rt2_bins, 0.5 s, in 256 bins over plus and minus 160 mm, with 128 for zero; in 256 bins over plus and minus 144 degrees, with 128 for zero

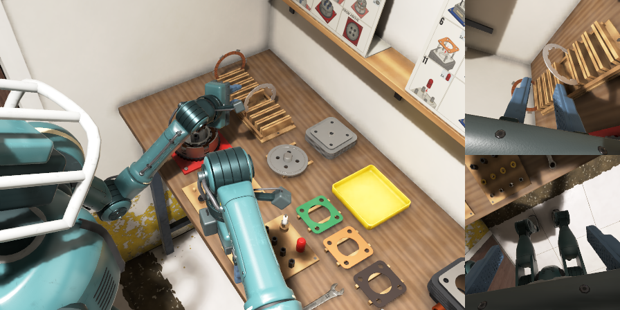R 349 -49 288, 0 0 -100, 0 -100 0, 110. L 535 461 155, 72 59 -37, -15 -39 -91, 30. Base. Camera 214 -482 1047, 21 63 -75, 95 -32 0

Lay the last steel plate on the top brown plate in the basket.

0 128 128 128 128 128 128 0 178 135 110 144 134 127 185 128 128 128
